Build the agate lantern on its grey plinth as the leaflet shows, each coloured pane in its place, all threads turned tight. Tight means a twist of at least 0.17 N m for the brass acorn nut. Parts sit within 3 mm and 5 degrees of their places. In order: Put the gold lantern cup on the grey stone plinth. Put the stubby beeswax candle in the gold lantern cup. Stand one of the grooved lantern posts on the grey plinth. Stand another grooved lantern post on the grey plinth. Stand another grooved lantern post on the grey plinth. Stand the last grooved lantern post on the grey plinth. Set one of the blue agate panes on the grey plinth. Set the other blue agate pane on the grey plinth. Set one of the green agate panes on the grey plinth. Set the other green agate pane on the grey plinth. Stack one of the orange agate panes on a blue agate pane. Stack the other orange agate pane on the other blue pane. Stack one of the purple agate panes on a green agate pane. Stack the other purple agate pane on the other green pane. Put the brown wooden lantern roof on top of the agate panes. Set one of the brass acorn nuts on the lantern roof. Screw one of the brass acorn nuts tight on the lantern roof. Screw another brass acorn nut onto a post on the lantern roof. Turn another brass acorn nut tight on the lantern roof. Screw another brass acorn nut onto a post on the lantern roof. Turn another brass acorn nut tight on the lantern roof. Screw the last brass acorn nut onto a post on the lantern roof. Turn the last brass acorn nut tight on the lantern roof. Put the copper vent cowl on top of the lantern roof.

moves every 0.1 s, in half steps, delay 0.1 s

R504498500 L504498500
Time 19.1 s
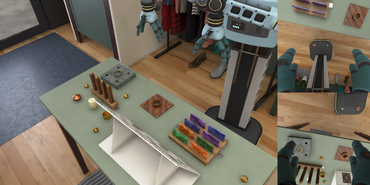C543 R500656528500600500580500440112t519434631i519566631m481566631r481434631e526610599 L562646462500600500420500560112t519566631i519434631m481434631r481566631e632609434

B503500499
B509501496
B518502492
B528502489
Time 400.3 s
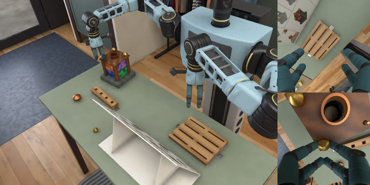C543 R427684528499600499528500404018t518483630i519517631m481506627r481494627e496624563 L538662416500600500517500599079t519548631i519452631m481452631r481548631e574619350

R508496521500652500500e508494503
R512496519500644500500e512500505
R511496513500604500500
R507496507500550500500t500511496i500483493m500494497r500506497
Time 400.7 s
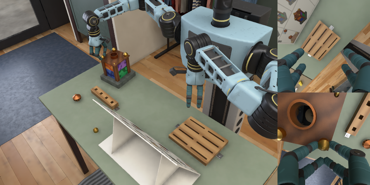C543 R428684531499600501448500415018t518483630i519517631m481506627r481494627e498623563 L538662416500600500517500599079t519548631i519452631m481452631r481548631e574619350

R500496496500476500500t500504499i500494498m500498499r500502499
R495496488500412500500t500499500i500501500m500501500r500499500
R494496481500368500500t500497500i500503500m500503500r500497500
R496496478500348502500t500496500i500503500m500503500r500497500e486508495
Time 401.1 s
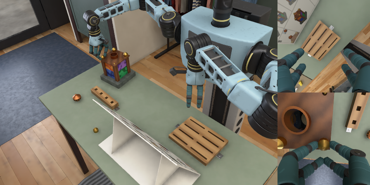C543 R428683531499600501444500417020t518482631i519518631m481507627r481493627e498623563 L538662416500600500517500599079t519548631i519452631m481452631r481548631e574619350

R502496476500342502500e492508497
R506498474500340502500t500499500e492510497
R512500477500340500500t500501500m500507502r500493502e498506500
R516498479500340500500t500501500m500509503r500491503e500502500
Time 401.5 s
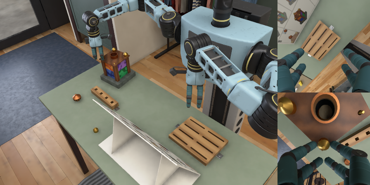C543 R427683528498600499526500404026t518478631i519521631m481509627r481490627e496624563 L538662416500600500517500599079t519548631i519452631m481452631r481548631e574619350

R522498484500340500500m500510503r500491503e504504502
R525498488500340500500t500499501m500507503r500493503
R527498492500340502500m500505502
R526500498500342502500t500499500r500497501
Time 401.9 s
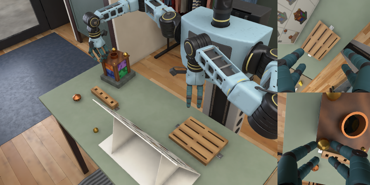C543 R430683525500600498595500470026t518479631i519521631m481519630r481481630e497624563 L538662416500600500517500599079t519548631i519452631m481452631r481548631e574619350

R524500502500360500500e512500505
R520498504500386500500e512502505
R514498503500426500500
hold
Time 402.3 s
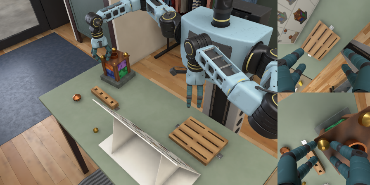C543 R433683525501600498593500538027t518478631i519521631m481521631r481479631e499624564 L538662416500600500517500599079t519548631i519452631m481452631r481548631e574619350

hold
hold
hold
hold
